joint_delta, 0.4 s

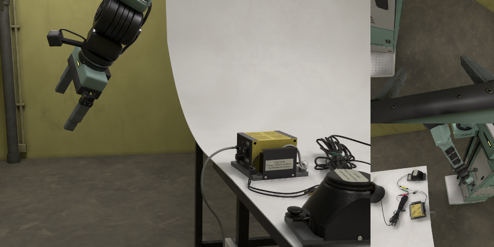R joints -42 66 36 124 -39 -12 75, 214 328 202, -50 39 -77, -21 81 55, 110. Torso joints 914. Camera 310 -591 326, 17 97 -18, 99 -17 0

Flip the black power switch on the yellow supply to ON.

R454505465400366697205500
